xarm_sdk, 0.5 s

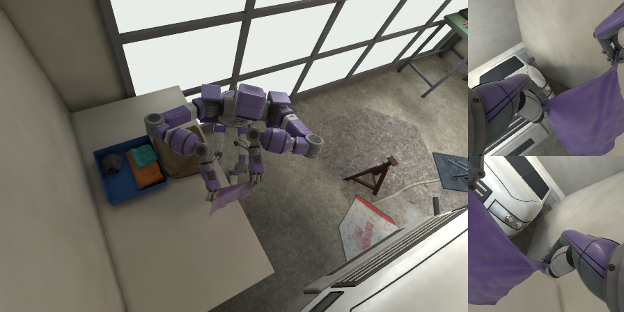R 584 -158 313, 47 -2 -88, 82 40 42, 0, tips 12 43 124, 22 48 125, 4 50 126, -13 47 122. L 493 30 312, 43 2 -90, -88 -23 -42, 0, tips 15 -45 122, 21 -58 124, 5 -55 124, -13 -54 122. Base. Camera 976 -236 1469, -46 14 -87, 1 99 15
right.set_servo_cartesian([583.8, -158.0, 313.2, 154.5, 11.7, 110.5])
right.set_gripper_position(0)
right.move_thumb(11.8, 42.6, 123.7)
right.move_index(21.7, 47.7, 124.8)
right.move_middle(4.2, 49.6, 125.9)
right.move_ring(-12.7, 47.0, 121.8)
left.set_servo_cartesian([493.2, 29.5, 312.2, -154.8, -4.7, -77.6])
left.set_gripper_position(0)
left.move_thumb(15.0, -45.4, 121.6)
left.move_index(20.8, -57.6, 124.4)
left.move_middle(4.5, -54.7, 123.6)
left.move_ring(-12.6, -53.7, 121.9)
base.move(0.0, 0.0, 0.0)

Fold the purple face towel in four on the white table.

right.set_servo_cartesian([594.4, -153.0, 255.8, 154.2, 10.0, 112.1])
right.set_gripper_position(4)
right.move_thumb(18.0, 67.8, 111.8)
right.move_index(18.5, 32.1, 117.3)
right.move_middle(4.7, 41.0, 120.8)
right.move_ring(-12.7, 46.7, 121.4)
left.set_servo_cartesian([499.2, 34.9, 255.0, -154.9, -4.6, -76.6])
left.move_thumb(18.0, -62.3, 113.2)
left.move_index(20.1, -45.5, 119.5)
left.move_middle(4.7, -50.4, 121.7)
left.move_ring(-12.6, -54.1, 121.9)
base.move(0.0, 0.2, 0.0)
